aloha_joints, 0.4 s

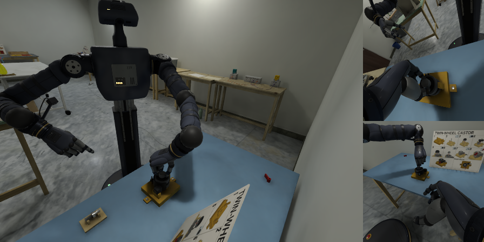R joints 1 63 -10 119 98 -58 4, 396 -214 146, -31 53 -79, 87 50 0, 45, tips 15 5 124, 15 88 125, 6 43 74, -10 40 66, -21 39 59. L joints 67 5 -56 37 88 -97 -101, 588 46 85, 0 0 -100, 62 79 0, 11, tips 15 -28 124, 15 -63 125, 7 -45 63, -10 -43 56, -22 -42 51. Torso joints 738. Base. Camera 1045 -106 549, -81 40 -44, 42 91 5
[1.165, 0.093, -0.981, 0.654, 1.538, -1.685, -1.759, 0.12, 0.015, -0.028, 0.124, 0.015, -0.063, 0.125, 0.007, -0.045, 0.063, -0.010, -0.043, 0.056, -0.022, -0.042, 0.051, 0.024, 1.101, -0.167, 2.071, 1.713, -1.014, 0.075, 0.47, 0.015, 0.005, 0.124, 0.015, 0.088, 0.125, 0.006, 0.043, 0.074, -0.010, 0.040, 0.066, -0.021, 0.039, 0.059, 0.738, 0.000, 0.000, 0.000]

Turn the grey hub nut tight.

[1.086, 0.193, -0.935, 0.875, 1.519, -1.567, -1.478, 0.17, 0.015, -0.024, 0.124, 0.015, -0.067, 0.125, 0.007, -0.045, 0.063, -0.011, -0.042, 0.056, -0.021, -0.041, 0.051, 0.024, 1.101, -0.168, 2.074, 1.710, -1.013, 0.078, 0.47, 0.015, 0.005, 0.124, 0.015, 0.088, 0.125, 0.006, 0.044, 0.073, -0.010, 0.040, 0.066, -0.021, 0.039, 0.059, 0.738, 0.000, 0.000, 0.000]
